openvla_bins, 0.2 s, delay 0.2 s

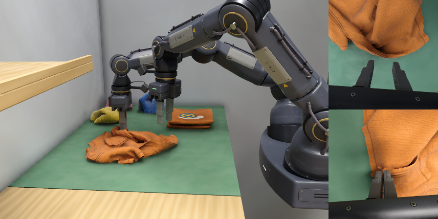R -147 62 1241, 2 97 25, -12 25 -96, 3. L 2 29 1098, -2 96 28, 59 -22 78, 34. Base. Camera 1192, -2 -97 -25

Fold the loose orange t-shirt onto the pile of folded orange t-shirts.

132 114 131 128 129 128 13 129 128 135 128 120 126 80 128 128 128
